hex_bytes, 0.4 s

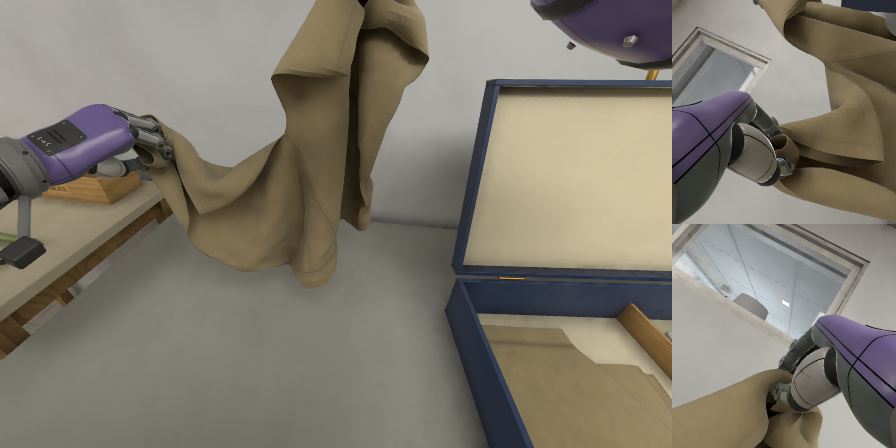R 27 -50 421, -11 60 79, -7 -80 60, 3, tips 16 41 123, 21 60 124, 4 59 125, -13 56 122. L -268 165 394, 9 56 83, -63 67 -38, 0, tips 15 -43 123, 21 -58 125, 4 -56 124, -12 -52 122. Base. Head 3 36. Camera 535, 0 59 81, 100 0 0

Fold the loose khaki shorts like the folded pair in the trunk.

72C73B80282F7F27F2FFF80080080080080080080080080080080080063A69C6BC7DB899628FFC800800800800800800800800800800800800800800800800800
